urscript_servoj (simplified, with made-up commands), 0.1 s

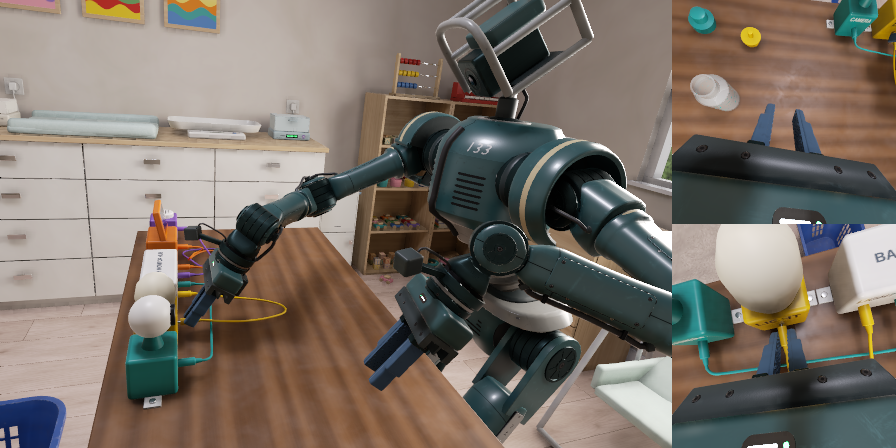R joints 64 6 -70 69 -148 77 59, 623 -2 40, 54 0 -84, 0 -100 0, 11. L joints -8 73 11 134 -117 72 28, 410 327 137, 56 -12 -82, -22 -98 0, 26. Torso joints 354. Base. Camera 641 738 476, -33 -89 -32, -94 32 9
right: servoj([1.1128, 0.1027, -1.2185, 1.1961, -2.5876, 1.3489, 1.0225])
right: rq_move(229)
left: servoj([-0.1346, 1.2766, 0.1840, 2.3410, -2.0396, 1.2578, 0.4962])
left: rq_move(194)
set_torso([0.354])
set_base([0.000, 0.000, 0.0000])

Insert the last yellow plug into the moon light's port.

right: servoj([1.1273, 0.0844, -1.2134, 1.1357, -2.5856, 1.3133, 0.9969])
right: rq_move(255)
left: servoj([-0.1267, 1.2798, 0.1736, 2.3371, -2.0389, 1.2548, 0.4969])
set_base([0.000, 0.000, 0.0002])
